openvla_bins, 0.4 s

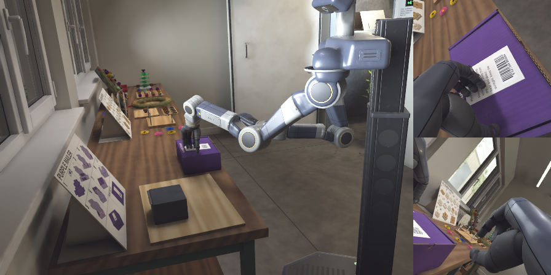R 120 -36 1584, -54 40 74, -50 -86 10, 9, tips 15 30 125, 15 64 125, 7 43 74, -10 40 66, -21 39 59. L -50 45 1544, 8 97 25, 27 22 -94, 60, tips 15 -10 124, 21 -84 125, 4 -86 125, -12 -85 121, -27 -84 111. Base. Camera 1346, -7 -95 -30

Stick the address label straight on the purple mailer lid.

128 128 128 128 128 128 25 128 128 128 128 128 128 128 128 128 128 128 128 128 128 128 147 112 142 128 128 128 159 128 128 128 128 128 128 128 128 128 128 128 128 128 128 128 128 128 128
